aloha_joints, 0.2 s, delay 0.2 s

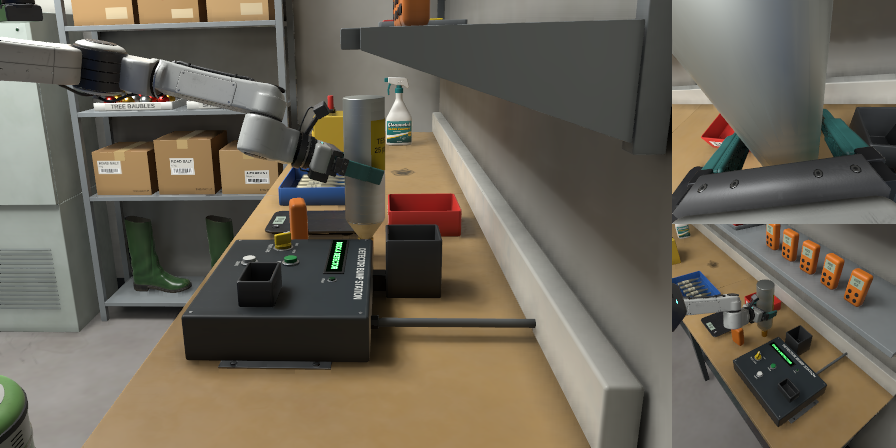R joints -105 83 101 67 -19 -23 104, 614 743 177, 47 81 -34, 87 -50 0, 94. Torso joints 498. Camera 1489 -92 434, -73 62 -29, 65 76 -3
[-1.827, 1.452, 1.767, 1.165, -0.326, -0.401, 1.811, 1.00, 0.498]

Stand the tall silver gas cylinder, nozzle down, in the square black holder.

[-1.825, 1.453, 1.768, 1.163, -0.328, -0.400, 1.811, 0.59, 0.498]
